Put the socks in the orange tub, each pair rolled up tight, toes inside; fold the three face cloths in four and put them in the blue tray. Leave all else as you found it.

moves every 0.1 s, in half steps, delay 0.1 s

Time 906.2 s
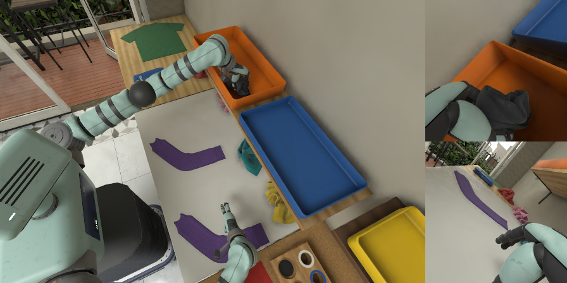C559 R519715288488596525488473596080t512489603i518588605m503589605e487679196 L532641398504600496408502461014t513475605i518449606m504449604e444629377

hold
Lm500501501
Lt500495499
Lt500497499i500500499m500499501
L498514504t500501499i500496500m500496501
L500514503500500500500t499503499i500494500m500494501
Lm500494502
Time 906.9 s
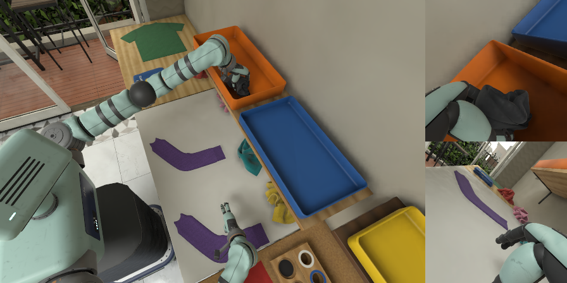C559 R519715288488596525488473596080t512489603i518588605m503589605e487679196 L533641398504600496408502461017t513477605i518447605m503448603e444629377

Lt499505500i500492501m500490503
L498508504499498499500t500505500i500491501m500490503
Lt500507500i500489501m500487503
Li500492500
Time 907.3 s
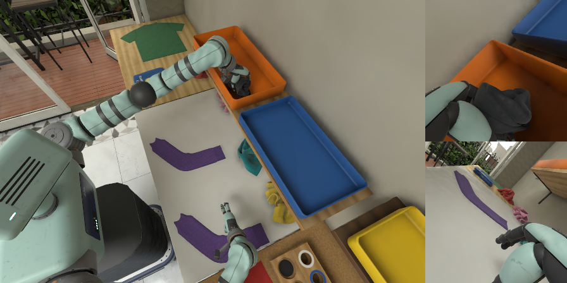C559 R519715288488596525488473596080t512489603i518588605m503589605e487679196 L533642398505600496408503460028t513482604i518440605m504443604e444630377

L498508504t500505500i500490500m500485502
L500508503t500502500m500486502
L500506503500500500500t500504500i500492499m500486501
Lt500504500i500494499m500488501
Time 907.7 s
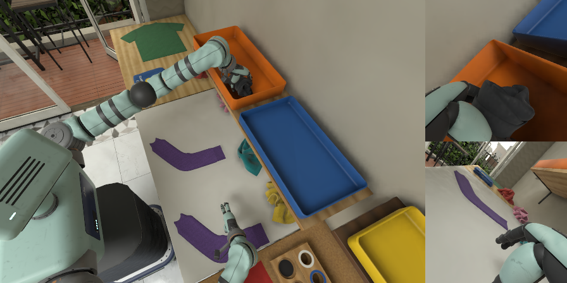C559 R519715288488596525488474596080t512489603i518588605m503589605e487679196 L533642399505600496408503460044t512487604i518430605m504431605e444630377

L497506503500500500500t500505500i500494499m500488500
Lt500505500i500495500m499489500
R499498501 L499504501500500500500t500507500m499491500
L499504501t500510500i500496500m499494500
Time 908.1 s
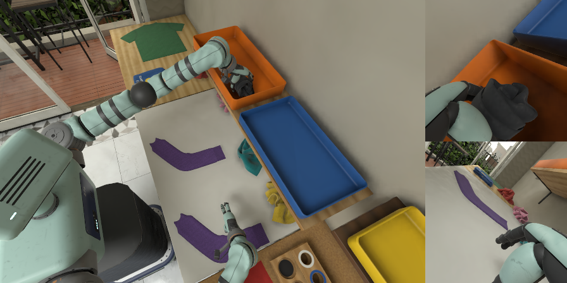C559 R519715288488596525488474596080t512489603i518588605m503589605e487679196 L534642399506600497408504460057t513490604i518422604m503419605e444631378

L497504503500500497500t500511500m500503500
L497504503t501513499i500496500
Lt501513499i500498500
L499504501503500497500t501514498m500499500
